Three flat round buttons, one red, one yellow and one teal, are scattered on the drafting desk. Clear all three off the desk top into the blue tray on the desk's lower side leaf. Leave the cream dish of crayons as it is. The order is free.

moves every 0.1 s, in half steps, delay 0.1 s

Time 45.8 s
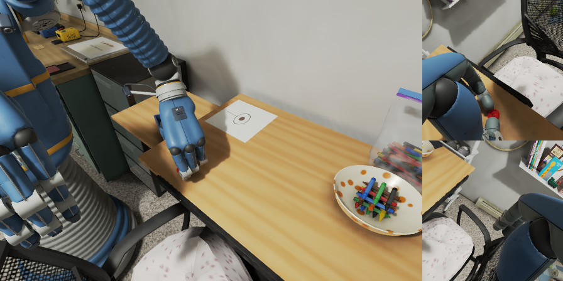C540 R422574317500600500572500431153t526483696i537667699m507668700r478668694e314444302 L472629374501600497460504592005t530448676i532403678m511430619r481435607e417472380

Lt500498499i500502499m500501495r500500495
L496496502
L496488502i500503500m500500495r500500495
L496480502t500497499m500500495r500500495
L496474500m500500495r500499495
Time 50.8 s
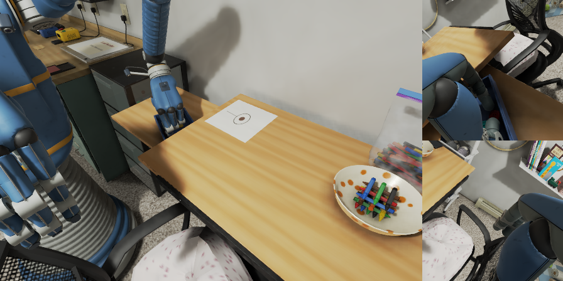C540 R422574317500600500572500431153t526483696i537667699m507668700r478668694e313444301 L450643442503600493460507591007t529450676i532403679m511429609r481434597e459490428

Lm500501507r500501507
Lm500501508r500501507
Lm500500506r500501505
hold
Lm500500502r500500502
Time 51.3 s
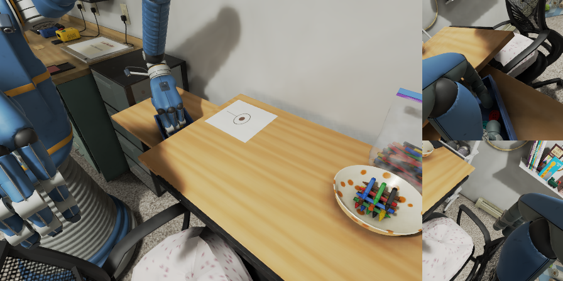C540 R422574317500600500572500431153t526483696i537667699m507668700r478668694e313444301 L450643442503600493460507591015t529454676i531396679m511430618r481436605e459490428

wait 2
L498480500
L498460500
L498434500
L498416500
L498394500
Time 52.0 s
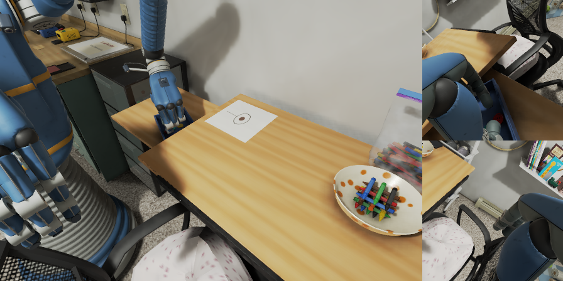C540 R422574317500600500572500431153t526483696i537667699m507668700r478668694e313444301 L450637442503600493460507591014t529454676i531396679m511430619r481435606e457484427

L502382502t500503499i499496499e430402460
L515376507t500510503i498488506
L533380515t499512511i497489511
L558396525t497511513
L577414534t496511511i498495507
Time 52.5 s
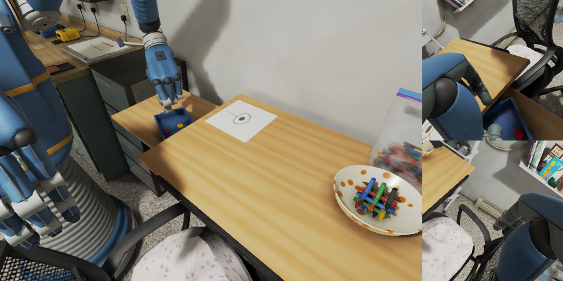C540 R422574317499600500572500431153t526483696i537667699m507668700r478668694e313444301 L452612443503600493460508591029t529463681i529385686m511430619r481435606e441462421

L581436535t496507505
L575450534t499501501
L558462525t501498499
L544470518t502499499
L523482510t502499499
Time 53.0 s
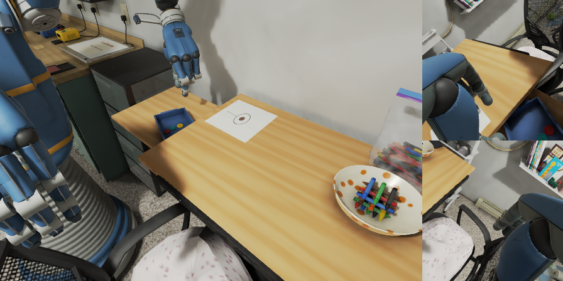C540 R422574317500600500572500431153t526483696i537667699m507668700r478668694e313444301 L470597450501600493460507592039t526471691i527380693m511430619r481435606e436455423

hold
hold
hold
hold
hold
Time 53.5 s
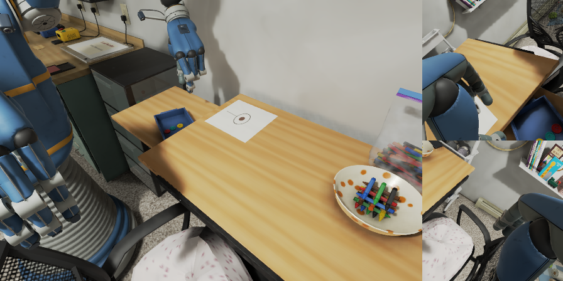C540 R422574317500600500572500431153t526483696i537667699m507668700r478668694e313444301 L473596451502600493460507591038t528470690i527380693m511430619r481435606e436454423

hold
hold
hold
hold
hold
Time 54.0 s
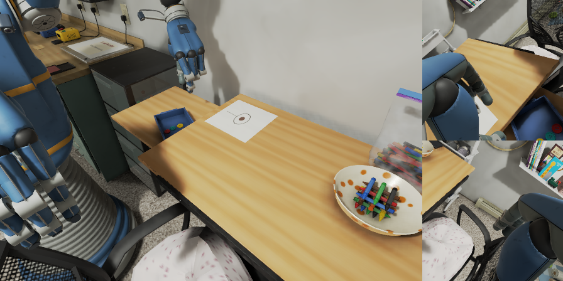C540 R422574317500600500572500431153t526483696i537667699m507668700r478668694e313444301 L473596451503600493460507591038t528470690i527380693m511430619r481435606e436454423

hold
hold
hold
hold
hold
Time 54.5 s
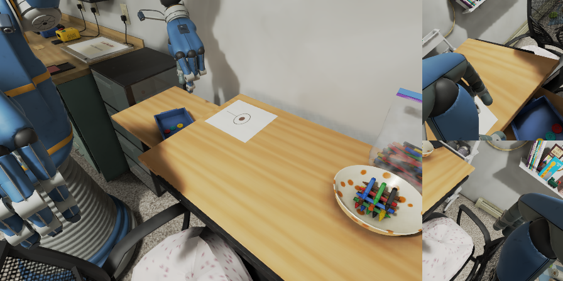C540 R422574317500600500572500431153t526483696i537667699m507668700r478668694e313444301 L473596451503600493460507591038t528470690i527380693m511430619r481435606e436454423

done
